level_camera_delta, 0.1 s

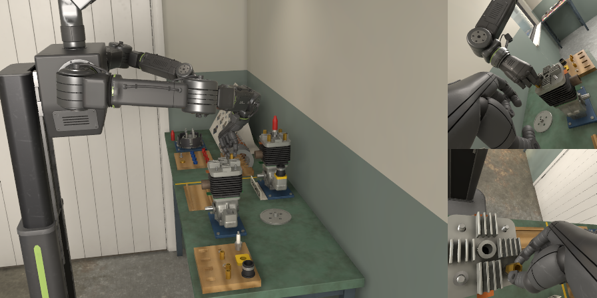R 16 539 1456, 19 97 -14, -81 24 53, 3, tips 13 27 105, 14 48 105, 5 36 60, -8 34 54, -18 33 48. L -83 463 1632, 17 95 -26, -51 31 80, 18, tips 14 -18 90, 14 -60 91, 5 -36 62, -8 -34 55, -18 -32 50. Base. Camera 776, -1 34 94, 100 2 0

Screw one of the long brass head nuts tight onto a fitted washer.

R501500501500556500497t502519493i503484494m500500497r500500498l501501498 L500500500500500500501t500500500i500500500m500500500r500500500l501500500 B500500500
